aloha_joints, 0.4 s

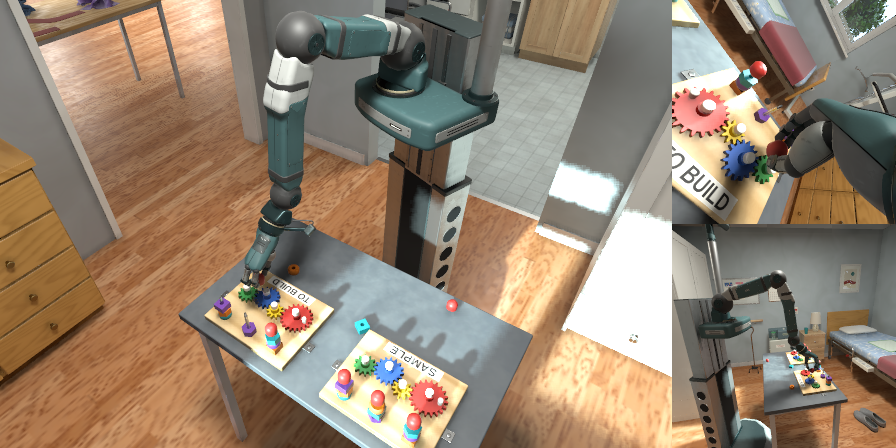R joints -10 65 108 -32 -19, 570 89 115, 8 -18 -98, 91 41 0, 23, tips 15 25 124, 21 63 125, 4 62 125. Torso joints 859. Base. Camera 852 863 1020, -42 -61 -67, -82 57 -2
[-0.166, 1.136, 1.890, -0.553, -0.326, 0.24, 0.015, 0.025, 0.124, 0.021, 0.063, 0.125, 0.004, 0.062, 0.125, 0.859, 0.000, 0.000, 0.000]

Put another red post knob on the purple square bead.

[-0.122, 1.176, 1.616, -0.323, -0.328, 0.08, 0.016, 0.035, 0.123, 0.020, 0.057, 0.123, 0.004, 0.059, 0.124, 0.859, 0.000, 0.000, 0.000]
